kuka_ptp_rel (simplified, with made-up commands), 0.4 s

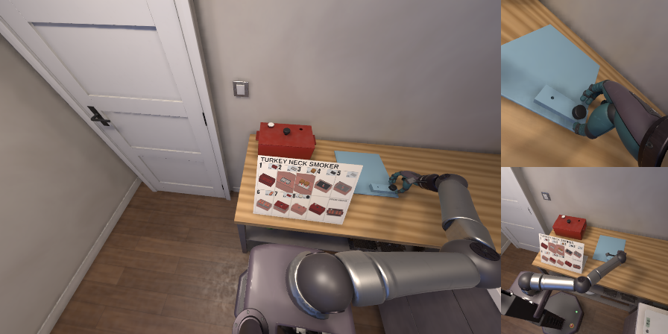R joints 77 87 69 47 -47 48 -45, 542 -508 58, 0 0 -100, 100 0 0, 48, tips 15 15 125, 24 78 126, 6 78 125, -10 40 66, -21 39 59. Torso joints 794. Base. Camera 16 160 792, 60 8 -80, 13 -99 0

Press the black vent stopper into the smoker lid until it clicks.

PTP_REL {A1 0.05, A2 0.06, A3 -0.12, A4 0.10, A5 0.07, A6 -0.16, A7 -0.06}
GRIP(35.3)
SET_thumb({thumb_x -0.2, thumb_y 9.0, thumb_z -0.1})
SET_index({index_x -0.4, index_y -10.6, index_z 0.1})
SET_middle({middle_x -0.4, middle_y -9.3, middle_z -0.4})
